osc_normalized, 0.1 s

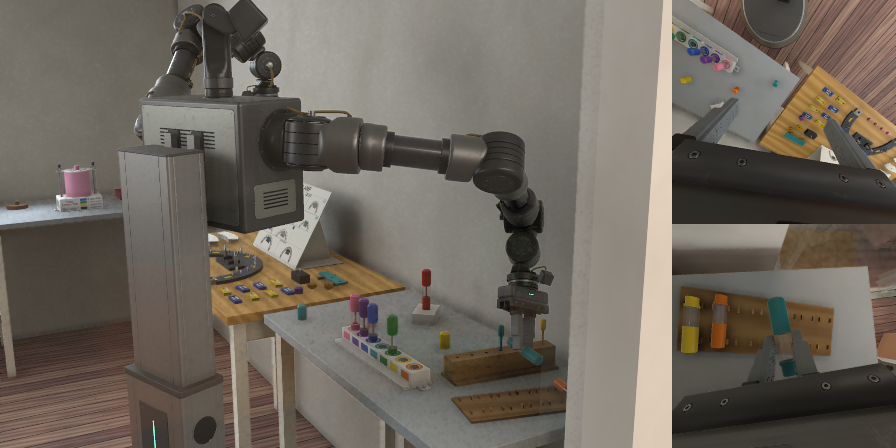R 360 -594 123, -41 -26 -87, -90 28 33, 22. L 331 159 501, 0 0 -100, 0 100 0, 110. Base. Camera -1040 -1374 734, 71 67 -21, 68 -73 -2

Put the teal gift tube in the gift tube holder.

[-0.051, 0.076, 0.050, 0.085, 0.051, 0.065, 0.64, 0.000, 0.000, 0.000, 0.000, 0.000, 0.000, -1.00, 0.000, 0.000, 0.000]
